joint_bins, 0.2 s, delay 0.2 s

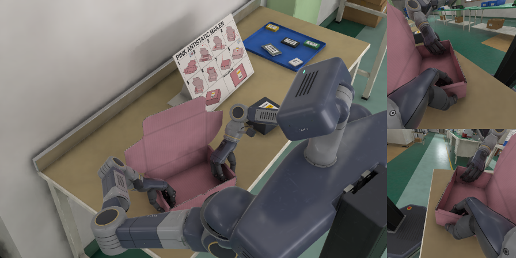R joints 47 58 -92 73 103 -77 -49, 407 -127 32, -45 5 -89, 20 98 -5, 4, tips 17 36 124, 22 54 123, 4 56 123, -12 57 121, -27 63 109. L joints 33 70 -100 54 124 -81 -68, 443 129 39, -47 1 -88, 3 100 0, 19, tips 15 -37 123, 21 -69 124, 4 -74 124, -12 -77 122, -28 -78 109. Torso joints 594. Base. Camera -273 619 1241, 55 -47 -69, -64 -76 1

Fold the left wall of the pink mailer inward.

128 128 128 128 128 128 128 0 128 128 128 128 128 128 128 128 128 128 128 128 128 128 128 127 126 128 125 127 129 126 12 129 124 125 128 131 127 129 130 128 128 129 128 128 128 128 128 128 128 128
